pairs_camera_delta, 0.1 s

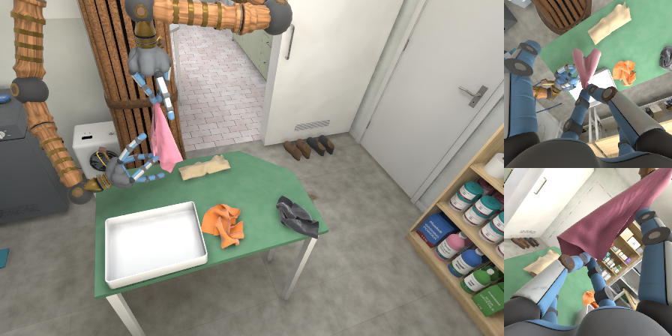R -396 -41 1133, 81 -48 34, 58 61 -54, 0, tips 0 -7 180, 115 0 177, -1 9 183, -115 0 177. L -329 -239 970, -10 70 71, 79 -37 48, 0, tips 0 8 181, 115 0 177, 1 -6 182, -115 0 177. Base. Camera 1860, 9 -70 -70

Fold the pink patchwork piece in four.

R: position x=-4 y=+0 z=+0 rotation rx=+0.0 ry=+0.0 rz=+0.1 grip=+1 thumb thumb_x=+0 thumb_y=+19 thumb_z=-12 index index_x=+1 index_y=+0 index_z=+0 middle middle_x=+0 middle_y=-31 middle_z=-18 ring ring_x=-1 ring_y=+0 ring_z=+0 | L: position x=-1 y=+1 z=+1 rotation rx=-0.1 ry=+0.9 rz=+0.2 thumb thumb_x=+0 thumb_y=-21 thumb_z=-13 index index_x=+0 index_y=+0 index_z=+0 middle middle_x=-1 middle_y=+29 middle_z=-17 ring ring_x=+0 ring_y=+0 ring_z=+0
